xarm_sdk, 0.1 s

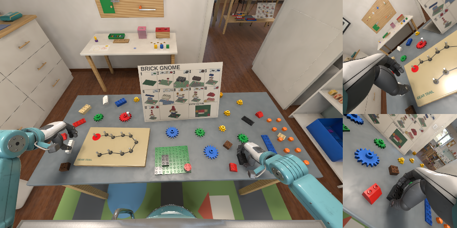R 365 -329 21, 0 -1 -100, 100 2 0, 43, tips 15 18 124, 24 76 125, 6 75 125. L 389 400 144, 1 -1 -100, -99 -14 -1, 38, tips 15 -21 124, 24 -73 126, 7 -73 126. Base. Head 0 52. Camera 138 0 633, 62 0 -78, 0 -100 0
right.set_servo_cartesian([365.0, -328.6, 20.9, 179.9, 0.3, 91.2])
right.set_gripper_position(377)
right.move_thumb(15.4, 18.0, 124.2)
right.move_index(23.6, 75.8, 125.2)
right.move_middle(6.1, 75.4, 125.4)
left.set_servo_cartesian([388.8, 399.9, 143.5, -179.7, -0.4, -81.7])
left.set_gripper_position(336)
left.move_thumb(15.5, -20.5, 124.5)
left.move_index(23.6, -73.5, 125.6)
left.move_middle(6.5, -73.4, 125.6)
base.move(0.0, 0.0, 0.0)
head.move(0.0, 51.6)

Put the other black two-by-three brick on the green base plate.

right.set_servo_cartesian([364.8, -328.4, 21.2, 179.9, 0.3, 91.2])
right.set_gripper_position(243)
right.move_thumb(16.5, 36.6, 120.2)
right.move_index(22.9, 65.8, 123.3)
right.move_middle(6.5, 65.4, 122.4)
left.set_gripper_position(337)
left.move_thumb(15.4, -20.7, 124.5)
left.move_index(24.4, -73.4, 125.6)
base.move(0.1, -0.2, 0.0)
